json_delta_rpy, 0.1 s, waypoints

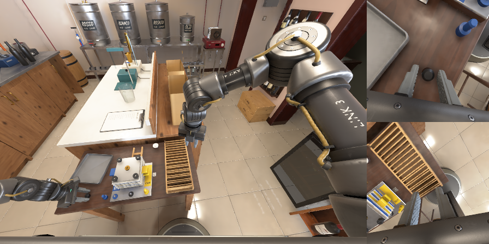R 464 -36 1121, 0 0 -100, -26 -97 0, 30. L 311 542 840, 13 -32 -94, -92 -38 0, 35. Base. Head 0 46. Camera 131 1 1616, 70 0 -72, 0 -100 0

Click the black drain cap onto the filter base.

{"right": {"position": {"x": 0.0, "y": 0.6, "z": 0.1}, "rotation": {"roll": 0.2, "pitch": 0.0, "yaw": -0.7}}, "left": {"position": {"x": 0.1, "y": -0.3, "z": 0.1}, "rotation": {"roll": 0.3, "pitch": -0.2, "yaw": -0.3}}, "head": {"pan": -0.9, "tilt": 0.0}}
